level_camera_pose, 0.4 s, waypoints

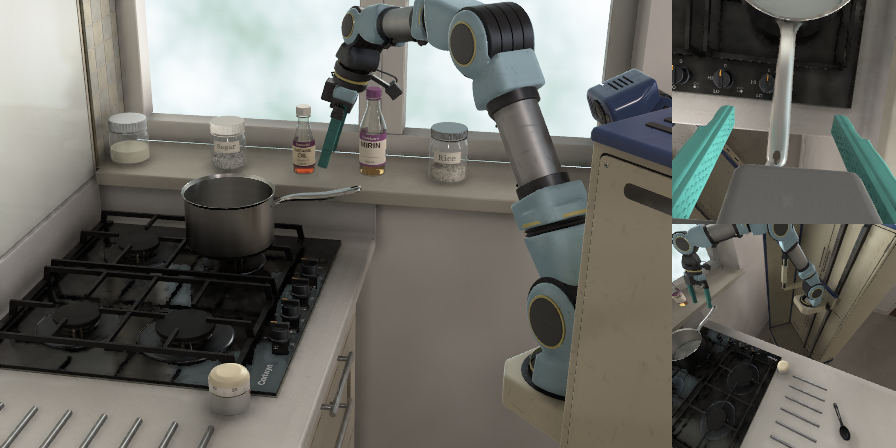R -14 613 1723, -27 96 5, 17 0 99, 80. Camera 854, 0 40 92, 100 0 0
R497653681473596505517500599080

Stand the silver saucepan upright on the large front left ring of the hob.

R487666682433573512517500599048
